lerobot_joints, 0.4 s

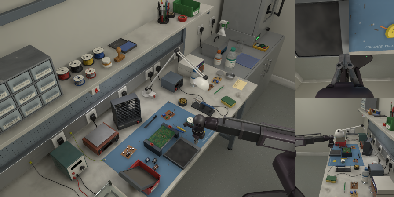R joints -67 77 102 0 -90 22, 307 607 930, -1 0 -100, 71 -71 -1, 0. Torso joints 625. Camera -672 944 2223, 74 -4 -67, -8 -100 -3
{"j1.pos": -66.9, "j2.pos": 77.1, "j3.pos": 101.7, "j4.pos": 0.4, "j5.pos": -89.9, "j6.pos": 22.0, "grip.pos": 0, "t1.pos": 624.6}

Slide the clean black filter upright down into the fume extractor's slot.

{"j1.pos": -66.8, "j2.pos": 77.8, "j3.pos": 102.4, "j4.pos": 0.1, "j5.pos": -90.3, "j6.pos": 21.9, "grip.pos": 46, "t1.pos": 624.8}
